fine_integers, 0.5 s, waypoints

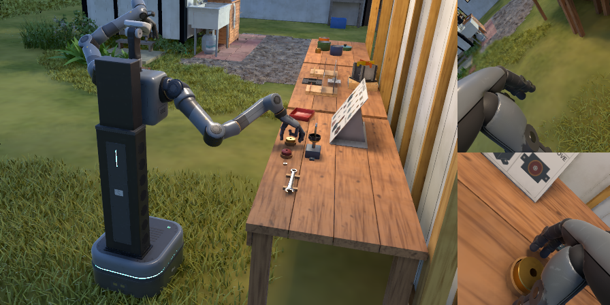R 247 -762 883, 0 -1 -100, 17 -99 1, 74, tips 16 2 124, 28 91 124, 6 93 124, -13 40 65. L 578 185 1253, 0 0 -100, -100 -1 0, 96, tips 17 13 122, 29 -106 123, 6 -107 125, -18 -107 121. Base. Camera -1840 -1071 1719, 87 27 -41, 31 -95 4
24675,-76212,88274,31184,2687,-86,7408,1625,154,12364,2764,9134,12448,560,9289,12413,-1311,3996,6540,57783,18464,125268,22249,-22118,22,9600,1692,1270,12194,2906,-10599,12348,560,-10691,12459,-1799,-10702,12099,0,0,0

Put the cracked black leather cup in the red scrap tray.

19907,-82856,103049,31183,2689,-83,7367,1640,159,12380,2742,9168,12443,560,9241,12424,-1321,4044,6682,57787,18445,125271,22248,-22119,20,9600,1692,1270,12194,2906,-10599,12348,560,-10691,12459,-1799,-10702,12099,-2,0,-2
